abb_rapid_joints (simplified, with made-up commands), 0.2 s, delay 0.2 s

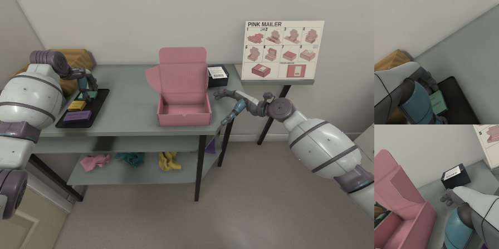R joints 61 42 -33 92 91 -39 28, 810 -140 34, -3 89 -46, 100 4 1, 119, tips 21 -33 140, 30 149 141, 5 150 142. L joints 76 34 -15 68 34 -72 4, 939 482 24, 1 0 -100, -100 -8 -1, 66, tips 21 -15 153, 29 -101 155, 6 -102 154. Torso joints 395. Base. Head 0 46. Camera 229 0 527, 70 0 -72, 0 -100 0
T_ROB_R: MoveAbsJ [61.0,42.0,-32.8,92.4,91.3,-38.9,28.0], v10, fine, tool0;
T_ROB_R: g_MoveTo 119.0;
T_ROB_R: Set_thumb [21.1,-33.3,140.4];
T_ROB_R: Set_index [30.2,148.8,140.6];
T_ROB_R: Set_middle [5.3,149.7,141.7];
T_ROB_L: MoveAbsJ [76.4,33.6,-14.7,68.0,33.9,-72.3,3.8], v10, fine, tool0;
T_ROB_L: g_MoveTo 66.2;
T_ROB_L: Set_thumb [20.7,-15.0,152.8];
T_ROB_L: Set_index [29.4,-101.4,154.5];
T_ROB_L: Set_middle [5.7,-101.8,154.2];
Set_torso [395.3];
Set_base [0.0,0.0,0.0];
Set_head [0.0,45.8];

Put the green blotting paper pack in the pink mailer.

T_ROB_R: MoveAbsJ [61.0,42.0,-32.9,92.3,91.3,-38.9,28.0], v10, fine, tool0;
T_ROB_R: Set_thumb [21.6,-33.5,140.7];
T_ROB_R: Set_index [30.2,148.0,141.2];
T_ROB_R: Set_middle [5.4,149.7,141.6];
T_ROB_L: MoveAbsJ [76.2,33.6,-14.7,68.0,33.8,-72.0,3.8], v10, fine, tool0;
T_ROB_L: g_MoveTo 55.9;
T_ROB_L: Set_thumb [21.7,-20.0,152.8];
T_ROB_L: Set_index [29.4,-95.4,154.5];
T_ROB_L: Set_middle [5.8,-95.8,154.2];
Set_base [0.0,0.1,0.0];
Set_head [0.1,45.7];
